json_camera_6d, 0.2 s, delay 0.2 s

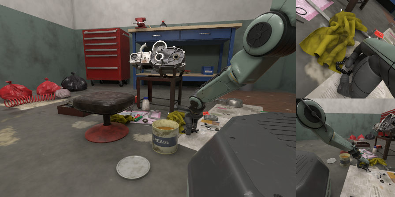R 226 198 824, -6 97 22, 23 -20 95, 9, tips 22 36 128, 23 76 130, 8 52 89, -13 48 79. Camera 380, 0 -97 -22
{"arm": {"position": [0.226, 0.198, 0.824], "rotation": [-0.972, -0.107, 0.211, 0.229, -0.201, 0.952], "gripper": 0.009, "thumb": [0.022, 0.036, 0.128], "index": [0.023, 0.076, 0.130], "middle": [0.008, 0.052, 0.089], "ring": [-0.013, 0.048, 0.079]}}

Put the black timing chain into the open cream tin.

{"arm": {"position": [0.226, 0.205, 0.825], "rotation": [-0.971, -0.107, 0.212, 0.230, -0.201, 0.952], "gripper": 0.010, "thumb": [0.022, 0.036, 0.129], "index": [0.023, 0.077, 0.130], "middle": [0.008, 0.052, 0.090], "ring": [-0.013, 0.049, 0.079]}}
